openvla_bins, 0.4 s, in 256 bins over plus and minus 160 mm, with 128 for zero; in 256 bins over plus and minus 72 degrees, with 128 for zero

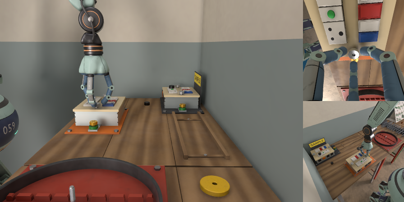R -183 0 757, -1 97 24, 83 14 -54, 32, tips 0 -24 147, 21 12 147, -21 12 147. Base. Camera 271, 0 -97 -24

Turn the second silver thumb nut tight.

128 128 128 129 46 107 58 128 128 128 128 128 128 128 128 128 128 128 128
